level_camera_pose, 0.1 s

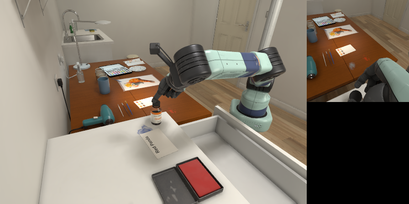R 10 294 562, -53 82 20, 36 1 93, 12, tips 15 27 124, 15 66 126, 6 43 74, -10 40 66, -21 39 59. Camera 1357, 0 49 87, 100 1 0
R503574391447582520536501593012t500500500i500500500m500500500r500500500l500500500

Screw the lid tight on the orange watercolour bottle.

R503573391445584505509501600008t500502500i500496500r500500499
